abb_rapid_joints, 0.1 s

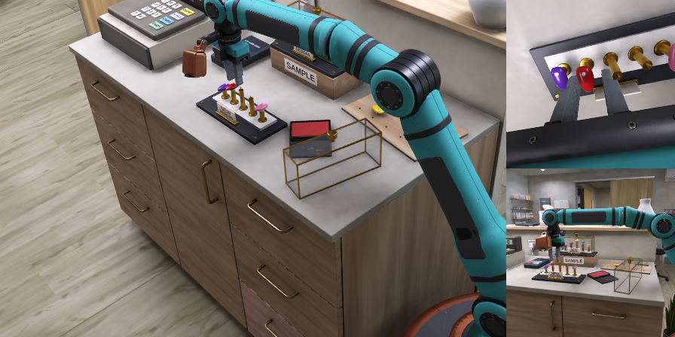R joints -35 27 63 0 89 -82, 765 501 962, 0 0 -100, -88 -47 0, 29. Base. Camera -875 661 1971, 77 -8 -63, -19 -98 -10
MoveAbsJ [-35.5,27.1,63.2,0.0,89.4,-82.3], vmax, fine, tool0;
g_MoveTo 28.6;
Set_base [0.0,0.0,0.0];

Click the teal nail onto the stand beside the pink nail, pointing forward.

MoveAbsJ [-33.6,21.9,69.0,-0.4,88.8,-83.9], vmax, fine, tool0;
Set_base [0.0,0.2,0.0];
